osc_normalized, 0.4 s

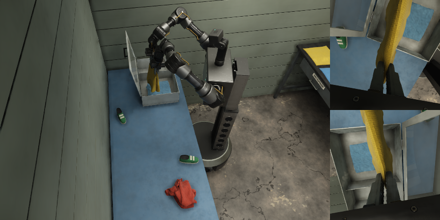R 558 -147 398, 10 10 -99, 92 37 13, 7. L 509 -25 398, 15 0 -99, -92 -37 -14, 7. Base. Camera 315 1366 1772, 5 -60 -80, -100 -9 0

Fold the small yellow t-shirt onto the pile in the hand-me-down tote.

[0.000, 0.000, 0.000, 0.000, 0.000, 0.000, 0.88, 0.000, 0.000, 0.000, 0.000, 0.000, 0.000, 0.89, 0.000, 0.000, -0.229]
